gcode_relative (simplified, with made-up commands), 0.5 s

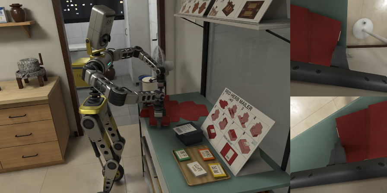R 453 -238 22, 0 0 -100, 1 100 0, 0. L 455 282 22, 0 1 -100, 0 100 1, 0. Base. Camera 511 -1474 754, -10 92 -39, 99 9 -6

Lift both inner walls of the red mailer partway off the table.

T1 G91 G1 X0.1 Y42.1 Z71.0 A0.0 B0.0 C0.0 S0.7
T2 G91 G1 X-0.2 Y-42.8 Z70.7 A0.0 B0.0 C0.0 S0.1
